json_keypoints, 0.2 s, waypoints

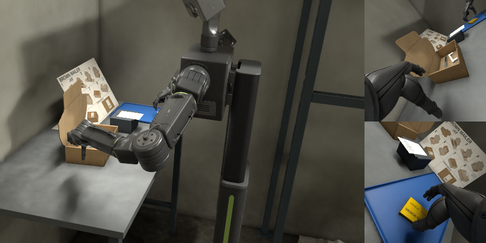R 325 -484 916, 0 0 -100, 94 34 0, 60, tips 12 4 105, 20 77 106, 5 77 105, -9 34 55, -18 33 50. L 464 236 1003, 21 -28 -94, -57 75 -35, 81, tips 12 11 103, 20 -89 104, 6 -89 105, -9 -34 56, -18 -33 51. Base. Camera -125 1455 1699, 16 -91 -39, -98 -20 7
{"right": {"points": [324.9, -484.3, 1036.5, 287.6, -497.5, 916.4, 362.7, -470.4, 916.6], "thumb": [12.4, 4.4, 104.8], "index": [20.0, 76.9, 105.6], "middle": [5.4, 76.7, 105.3], "ring": [-8.5, 33.6, 54.9], "little": [-18.2, 32.8, 49.6]}, "left": {"points": [439.7, 268.8, 1115.3, 435.9, 273.1, 985.3, 493.0, 197.9, 1020.1], "thumb": [12.4, 10.8, 103.1], "index": [19.6, -89.3, 104.0], "middle": [5.6, -89.4, 105.4], "ring": [-8.6, -33.8, 55.8], "little": [-18.3, -32.6, 50.7]}, "base": [0.0, 0.0, 0.000]}

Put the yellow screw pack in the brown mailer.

{"right": {"points": [325.2, -483.2, 1006.7, 286.4, -497.1, 886.6, 364.4, -468.8, 886.8], "thumb": [12.4, 0.9, 104.8], "index": [20.0, 77.7, 105.1], "middle": [5.4, 78.0, 105.3], "ring": [-8.6, 33.6, 55.8], "little": [-17.6, 32.8, 50.1]}, "left": {"points": [440.0, 268.7, 1115.2, 436.2, 272.9, 985.3, 493.2, 197.7, 1020.1], "thumb": [12.5, 10.2, 103.8], "index": [19.5, -89.5, 104.0], "middle": [5.6, -89.6, 105.4], "ring": [-8.8, -34.0, 56.3], "little": [-18.0, -32.5, 51.0]}, "base": [0.0, 0.1, 0.000]}
